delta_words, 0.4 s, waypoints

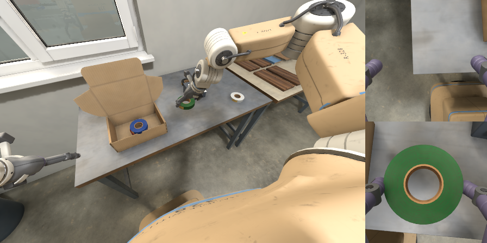R 22 395 457, -25 87 43, 86 -1 51, 82, tips 0 -52 146, 0 46 147. L -404 381 142, -22 87 44, 89 0 45, 103, tips 0 60 146, 0 -59 147. Base. Head -27 50. Camera 536, 0 77 64, 100 0 0

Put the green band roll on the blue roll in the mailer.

R left 137 up 1 near 47 ccw 16 close 15t500515499i500478497 L right 0 close 1t500500500i500500500 B500500500
